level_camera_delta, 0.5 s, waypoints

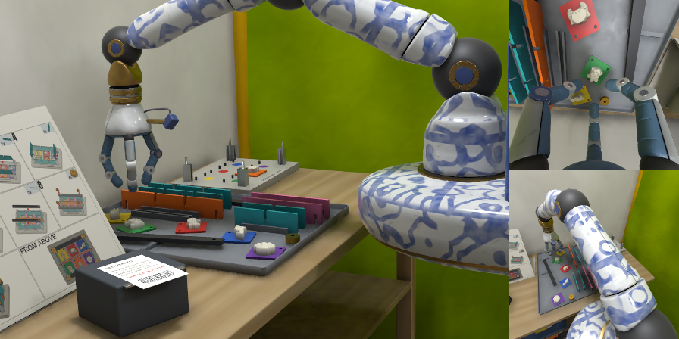R -246 387 1548, 0 100 -1, -77 0 -63, 42, tips 0 -29 147, 25 15 147, -25 15 146. Base. Camera 1286, -1 24 97, 100 4 0

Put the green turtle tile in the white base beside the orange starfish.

R494577496500501500499t500500500i500500500m500500500 B500500500
